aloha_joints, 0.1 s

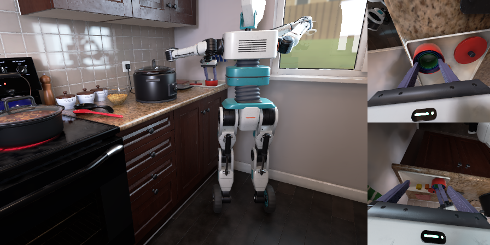R joints -53 137 66 138 84 -39 42, 367 -8 1084, 32 56 -77, -87 50 0, 128. L joints 68 67 -69 134 73 -80 36, 399 212 971, 29 -17 -94, 50 87 0, 64. Torso joints 403. Base. Camera -1555 357 1226, 95 5 -31, 4 -100 -3
[1.186, 1.166, -1.199, 2.341, 1.275, -1.403, 0.626, 0.50, -0.931, 2.393, 1.152, 2.403, 1.460, -0.681, 0.728, 1.00, 0.403, 0.000, 0.000, 0.000]

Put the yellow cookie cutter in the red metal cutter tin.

[1.216, 1.162, -1.175, 2.338, 1.318, -1.434, 0.624, 0.50, -0.931, 2.392, 1.151, 2.403, 1.460, -0.681, 0.728, 1.00, 0.403, 0.000, 0.000, 0.000]
